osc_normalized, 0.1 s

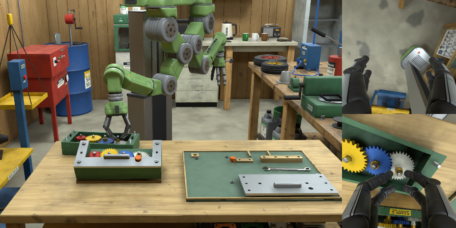R 56 -503 934, 11 -12 -99, 72 70 0, 23, tips 18 -20 146, 18 19 146, -18 15 144, -18 -14 144. L 69 468 978, 0 0 -100, 66 -76 0, 126, tips 18 74 147, 18 -74 147, -18 -74 147, -18 74 147. Base. Camera 986 -1622 1498, -49 81 -31, 86 52 0

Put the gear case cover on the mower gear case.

[-0.002, -0.002, 0.067, 0.000, 0.000, 0.000, 0.57, 0.000, 0.000, 0.000, 0.000, 0.007, 0.001, 0.000, 0.000, 0.000, 0.000, -0.012, 0.001, 0.000, 0.000, 0.000, 0.000, 0.000, 0.000, -1.00, 0.000, 0.000, 0.000, 0.000, 0.000, 0.000, 0.000, 0.000, 0.000, 0.000, 0.000, 0.000, 0.000, 0.000, 0.000]
